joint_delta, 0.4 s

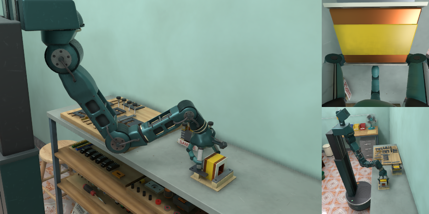R joints 34 24 98 7 -81 170, 488 -264 29, 1 -2 -100, -92 39 -2, 33, tips 0 -29 137, 26 15 137, -14 8 137. Torso joints 664. Base. Camera -315 -943 665, 61 71 -36, 77 -64 5

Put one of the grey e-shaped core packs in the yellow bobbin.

R502502497499502499485t500516489i481489487m515493491 B500500500
